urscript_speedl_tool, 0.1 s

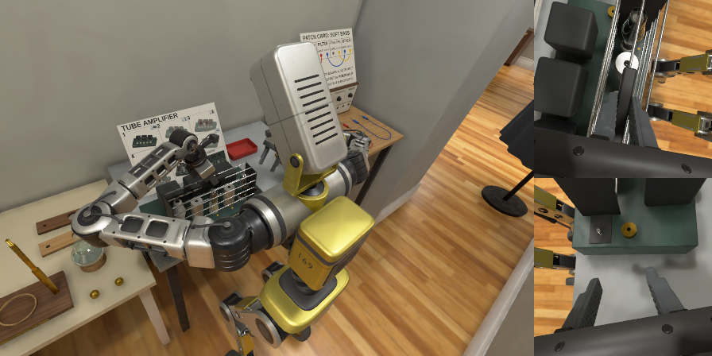R 91 755 886, -35 84 -41, -77 0 64, 55. L -108 654 668, 33 91 26, 61 0 -79, 16. Base. Camera 885, 8 68 73, 99 -12 0

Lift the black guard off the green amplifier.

speedl(in_tool([0.000, 0.000, 0.000, 0.00, 0.00, 0.00]), a=5) # right
rq_move(127) # right
speedl(in_tool([0.004, 0.000, -0.029, 0.00, 0.00, 0.00]), a=5) # left
rq_move(254) # left
set_base([0.000, 0.000, 0.00])
